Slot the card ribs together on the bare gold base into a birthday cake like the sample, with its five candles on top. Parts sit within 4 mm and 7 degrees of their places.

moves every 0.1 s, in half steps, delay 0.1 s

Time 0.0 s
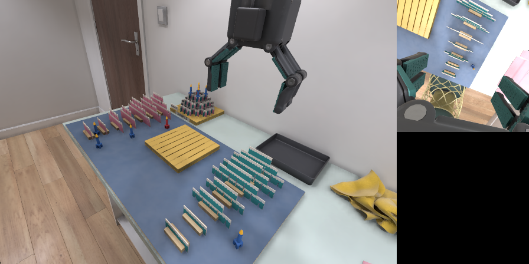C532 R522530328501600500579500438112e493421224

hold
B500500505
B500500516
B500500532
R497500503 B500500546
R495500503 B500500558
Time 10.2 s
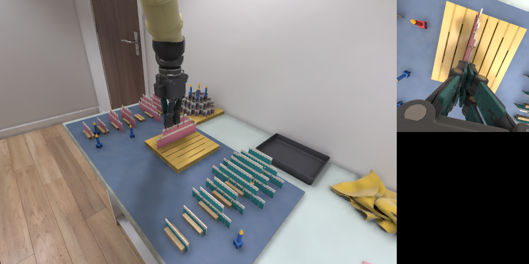C532 R482577389502600502570500428001e477444296

R502510502
R503512503497500503500
R502512502
R500508500
R500504500
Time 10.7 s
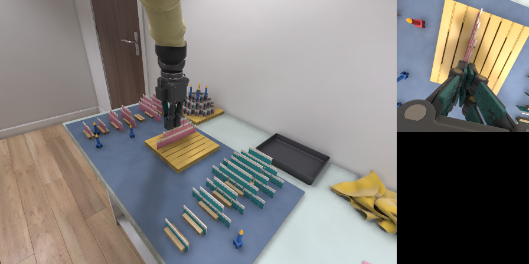C532 R483580390500600500570500428001e479446298

hold
R500500500
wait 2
R500500500500500500514
R500500500500500500503
hold
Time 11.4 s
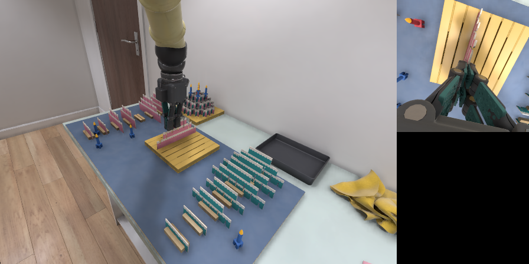C532 R483581390500600500570500428002e479446298

hold
hold
hold
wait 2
R500488500
R498472500500498500500
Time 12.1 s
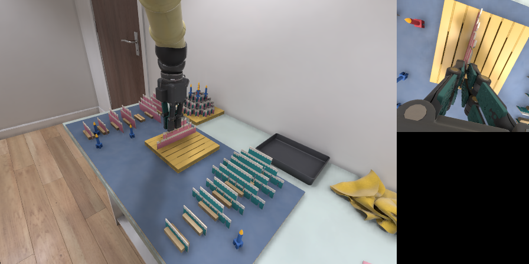C532 R483580390500600500570500428008e479446298

R497448503500496500500
R493434511500490500500
R489440522500480500500
R483458531500472500514
R479480538498468500500
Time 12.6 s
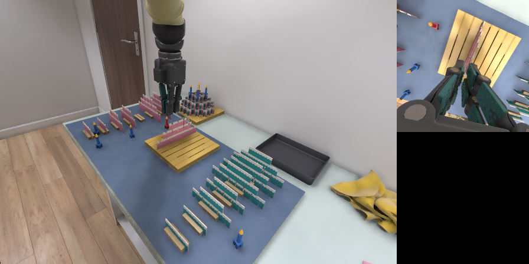C532 R481566393500600501577500437008e480442294

R478494542498466500500
R480500541500466502500
R478500540502464502500
R477500540502464500500
R476500542502464500500
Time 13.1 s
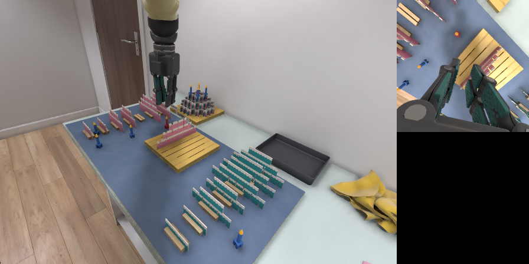C532 R475564404500600500594500466022e484447300

R476500542500464500500
R478500540500464500500
R478500540502464500500
R477502540502466500500
R477502540500466500500
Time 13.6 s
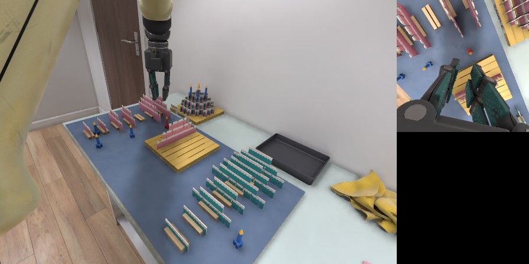C532 R469564416500600500600500500022e486455308

R476500542500464500500
R476500542502464500500
R478500540502464500500
R478500540500464500500e507540530
R478502540500466500500e505542530
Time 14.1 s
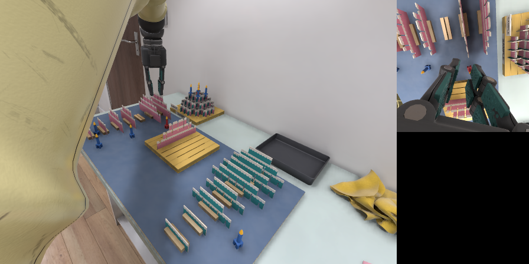C532 R462564427500600500594500534022e486465316

R478504540502466502500e497542530
R477506540502464502500e491544529
R479520538502466500500e489548532
R482534535500470500500e489552532
R484536527500478500500e492544525
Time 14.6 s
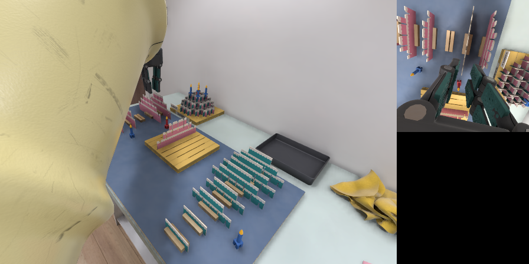C532 R456568438500600500578500563022e485478325

R490528516502486498500
R496514507502492500500
hold
hold
R498500498
